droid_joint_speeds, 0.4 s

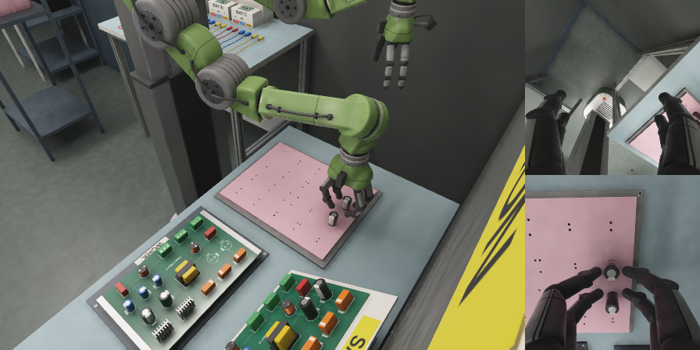R joints -15 34 0 62 140 119 151, 590 -61 31, 0 0 -100, 100 6 0, 28, tips 18 -22 146, 18 22 147, -18 22 146, -18 -22 147. L joints 14 -17 77 59 105 165 -139, 473 295 191, 0 0 -100, 64 -77 0, 126, tips 18 74 147, 18 -74 147, -18 -74 147, -18 74 147. Torso joints 825. Base. Camera 829 -576 682, -49 50 -71, 73 68 -3

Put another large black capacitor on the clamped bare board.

[0.00, 0.00, 0.00, 0.00, 0.00, 0.00, 0.00, 0.85, 0.000, 0.010, 0.000, 0.000, -0.012, 0.000, 0.000, -0.010, 0.000, 0.000, 0.012, 0.000, 0.00, 0.00, 0.00, 0.00, 0.00, 0.00, 0.00, 0.00, 0.000, 0.000, 0.000, 0.000, 0.000, 0.000, 0.000, 0.000, 0.000, 0.000, 0.000, 0.000, 0.000, 0.000, 0.000, 0.000]
